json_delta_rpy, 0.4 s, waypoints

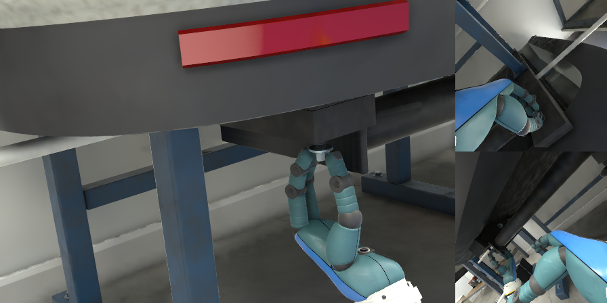R 346 47 98, 12 99 0, 99 -12 0, 96, tips 15 -12 123, 21 106 124, 4 106 125. L 451 245 174, -1 1 100, -100 4 -1, 14, tips 15 -31 124, 24 -60 125, 6 -60 126. Base. Camera 8 667 363, 79 -56 -27, -60 -80 -11

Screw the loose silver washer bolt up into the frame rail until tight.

{"right": {"position": {"x": 0.0, "y": -0.1, "z": -0.1}, "index": {"index_x": 0.0, "index_y": 0.4, "index_z": 1.0}}, "left": {"position": {"x": 0.0, "y": 0.5, "z": -0.3}, "rotation": {"roll": 0.3, "pitch": 0.1, "yaw": -4.2}, "grip": 0.00, "thumb": {"thumb_x": 2.8, "thumb_y": -27.3, "thumb_z": -10.2}, "index": {"index_x": -2.8, "index_y": 10.9, "index_z": -4.6}, "middle": {"middle_x": 0.0, "middle_y": 11.0, "middle_z": -6.6}}, "base": {"forward": -0.1, "left": -0.2, "turn_left": 0.0}}
